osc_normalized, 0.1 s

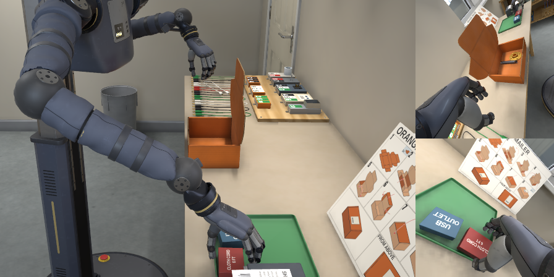R 541 -461 886, 0 0 -100, 98 19 0, 69, tips 15 5 124, 21 88 126, 4 89 125, -13 89 122, -27 89 109. L 272 375 1038, 0 1 -100, -85 53 0, 38, tips 15 -20 124, 21 -74 125, 4 -74 125, -13 -74 122, -27 -76 109. Base. Camera 642 -1271 1505, -18 90 -40, 98 21 3

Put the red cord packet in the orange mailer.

[-0.001, 0.001, -0.030, 0.000, 0.000, 0.000, -0.42, 0.000, 0.000, 0.000, 0.000, 0.000, 0.000, 0.000, 0.000, 0.000, 0.000, 0.000, 0.000, 0.000, 0.000, 0.000, 0.000, 0.000, 0.000, 0.000, 0.000, 0.000, 0.21, 0.000, 0.000, 0.000, 0.000, 0.000, 0.000, 0.000, 0.000, 0.000, 0.000, 0.000, 0.000, 0.000, 0.000, 0.000, 0.000, 0.000, 0.000]
